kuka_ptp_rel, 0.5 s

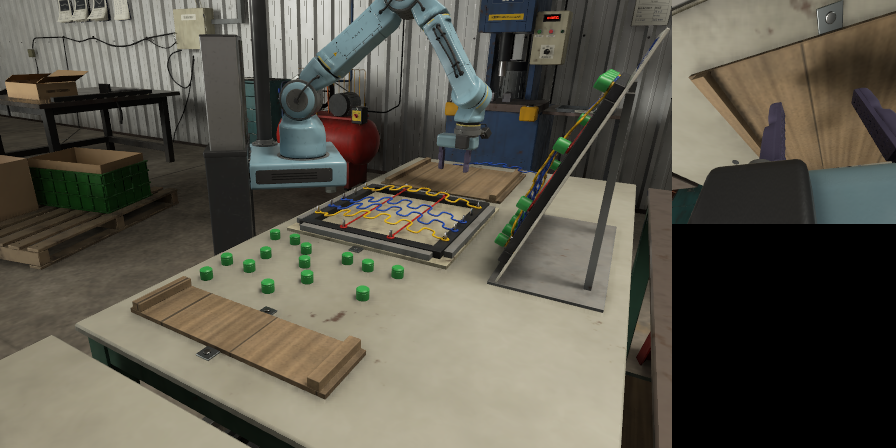R joints 19 43 -21 106 13 41 69, 479 -277 68, 0 0 -100, -72 69 0, 60. Torso joints 546. Base. Camera -49 -1451 375, 14 92 -36, 99 -15 0

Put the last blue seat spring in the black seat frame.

PTP_REL {A1 -12.38, A2 4.95, A3 -2.94, A4 -10.41, A5 -0.51, A6 7.58, A7 12.78}
